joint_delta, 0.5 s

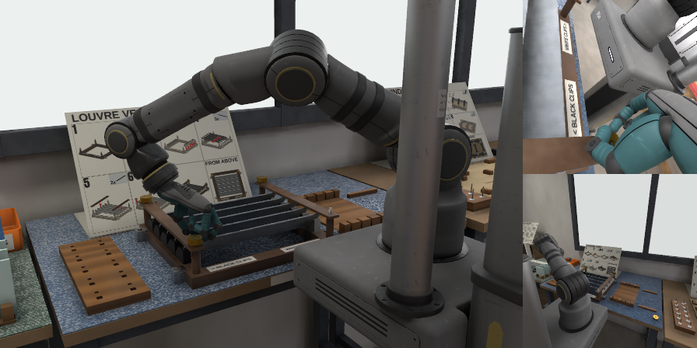R joints -77 52 -36 75 26 100 172, 284 316 80, 0 0 -100, -70 -71 0, 0, tips 25 37 84, 15 56 91, 6 38 53. Torso joints 522. Base. Camera -466 625 421, 83 -49 -26, -51 -86 -1

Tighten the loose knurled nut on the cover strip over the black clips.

R500504502493502501502531t485470505i498509500m500499507 B500500500
